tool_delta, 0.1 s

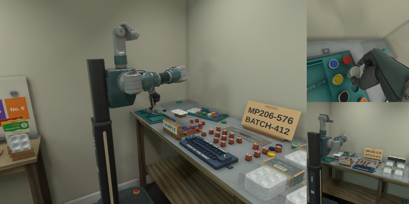R -17 425 1524, -1 100 -1, 39 2 92, 16, tips 15 25 124, 15 69 125, 7 44 67, -10 41 59, -21 40 54. Base. Camera 488, -1 25 97, 100 4 0

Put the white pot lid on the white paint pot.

R502505503499501501485t501507499i501493498m500500500r500500500l500500500 B500500500
